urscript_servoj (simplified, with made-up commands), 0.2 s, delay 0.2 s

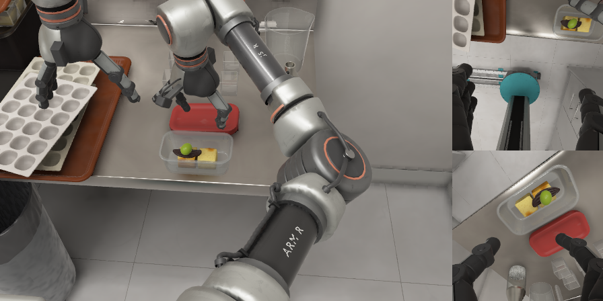R joints 71 30 -56 75 -119 106 155, 651 -216 164, 9 -5 -99, 50 87 0, 70, tips 0 -44 145, 23 102 129, 0 43 147, -23 102 129. L joints 98 5 -81 66 -86 102 -27, 557 -41 299, 0 0 -100, 0 -100 0, 126, tips 0 76 145, 23 -74 147, 0 -74 147, -23 -74 147. Torso joints 683. Camera 7 -334 817, 64 7 -76, 8 -100 -3
right: servoj([1.2464, 0.5190, -0.9778, 1.3105, -2.0728, 1.8453, 2.7044])
right: rq_move(114)
right: set_thumb([0.000, -0.044, 0.145])
right: set_index([0.023, 0.102, 0.129])
right: set_middle([0.000, 0.043, 0.147])
right: set_ring([-0.023, 0.102, 0.129])
left: servoj([1.7139, 0.0822, -1.4064, 1.1588, -1.5086, 1.7884, -0.4757])
left: rq_move(0)
left: set_thumb([0.000, 0.076, 0.145])
left: set_index([0.023, -0.074, 0.147])
left: set_middle([0.000, -0.074, 0.147])
left: set_ring([-0.023, -0.074, 0.147])
set_torso([0.683])

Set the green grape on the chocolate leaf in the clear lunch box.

halt
